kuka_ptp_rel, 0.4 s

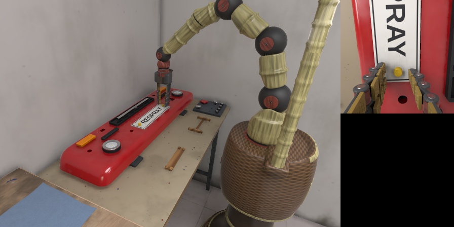R joints 11 17 30 85 -1 48 -101, 614 -119 929, -1 -1 -100, 100 1 -1, 38. Torso joints 192. Base. Camera 69 958 1471, 37 -81 -46, -90 -43 3

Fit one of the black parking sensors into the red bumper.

PTP_REL {A1 6.18, A2 -5.93, A3 1.73, A4 6.37, A5 -0.03, A6 -2.22, A7 -6.13}
